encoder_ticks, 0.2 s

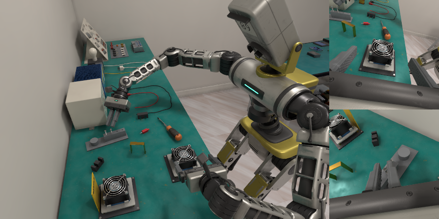R joints 85 54 -98 71 -41 36 -60, 628 -258 85, 55 62 -56, 75 -66 -1, 14. L joints 30 33 -11 103 -73 92 -55, 408 119 138, -11 -92 -37, -99 13 0, 110. Torso joints 368. Base. Camera 649 517 694, -28 -76 -59, -93 37 -3
3019,2664,929,2860,1579,2454,1367,14,2385,2422,1920,3217,1215,3096,1418,110,368,0,0,2048

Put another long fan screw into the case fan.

3003,2652,931,2853,1579,2436,1364,14,2385,2422,1920,3217,1215,3096,1418,110,368,0,0,2048
